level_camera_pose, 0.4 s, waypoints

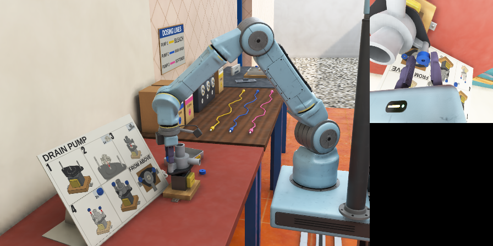R -70 490 1157, -1 100 0, 28 0 -96, 33. Base. Camera 643, -2 30 95, 100 5 0
R482623539499600500528500404033 B500500500

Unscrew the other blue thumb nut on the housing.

R479623540499600500440499420033
